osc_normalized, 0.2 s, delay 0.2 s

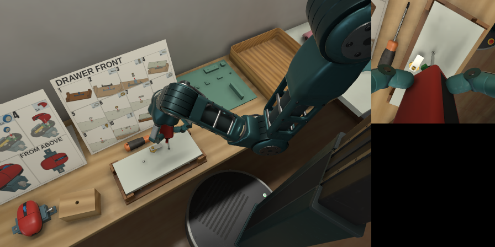R 346 99 190, 1 2 -100, -88 48 0, 42, tips 0 -33 139, 21 12 136, -26 15 138. Base. Camera 103 384 831, 28 -45 -85, -82 -57 3

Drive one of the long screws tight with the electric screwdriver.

[0.000, 0.000, 0.000, 0.000, 0.000, 0.000, 0.63, 0.000, 0.000, 0.000, 0.000, 0.000, 0.000, 0.000, 0.000, 0.000, 0.000, 0.000, 0.000]
